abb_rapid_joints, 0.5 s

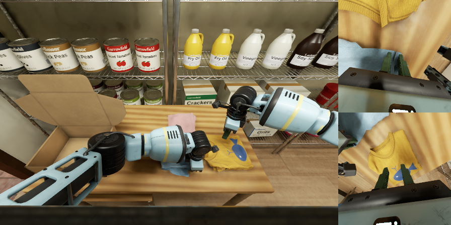R joints 84 47 -85 95 -102 85 -16, 478 -264 945, 1 0 -100, 90 -43 1, 33. L joints 71 -8 -96 68 63 -79 -10, 378 -112 813, 1 0 -100, -100 1 -1, 19. Torso joints 510. Base. Head 0 44. Camera 105 0 1439, 72 0 -69, 0 -100 0
T_ROB_R: MoveAbsJ [83.6,46.7,-84.7,95.3,-101.8,84.6,-16.1], vmax, fine, tool0;
T_ROB_R: g_MoveTo 33.3;
T_ROB_L: MoveAbsJ [71.1,-7.8,-95.7,68.1,63.4,-78.5,-10.3], vmax, fine, tool0;
T_ROB_L: g_MoveTo 18.6;
Set_torso [509.7];
Set_base [0.0,0.0,0.0];
Set_head [0.1,44.0];

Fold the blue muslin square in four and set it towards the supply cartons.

T_ROB_R: MoveAbsJ [83.7,46.7,-84.7,95.4,-101.8,84.7,-16.0], vmax, fine, tool0;
T_ROB_L: MoveAbsJ [70.9,-7.6,-95.8,68.1,63.3,-78.3,-10.5], vmax, fine, tool0;
T_ROB_L: g_MoveTo 8.5;
Set_head [0.1,43.9];
